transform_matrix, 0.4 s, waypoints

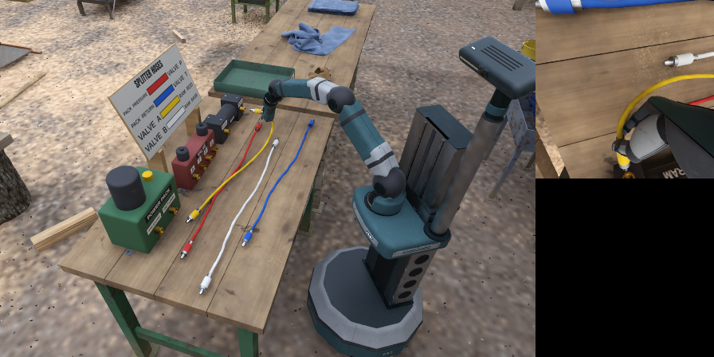R 366 -667 879, 15 -87 -48, 14 50 -86, 2, tips 16 35 124, 16 58 125, 6 45 63. Base. Camera 715 839 1872, -18 -71 -68, -97 24 0
matrix: -0.980 0.138 0.146 0.366 -0.059 0.496 -0.866 -0.667 -0.192 -0.857 -0.478 0.879; gripper: 0.002; thumb: 0.016 0.035 0.124; index: 0.016 0.058 0.125; middle: 0.006 0.045 0.063
base: 0.000 0.000 0.000

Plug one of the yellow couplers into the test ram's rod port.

matrix: -0.980 0.132 0.149 0.370 -0.064 0.498 -0.865 -0.671 -0.189 -0.857 -0.480 0.878; gripper: 0.000; thumb: 0.018 0.065 0.110; index: 0.022 0.027 0.110; middle: 0.006 0.045 0.062
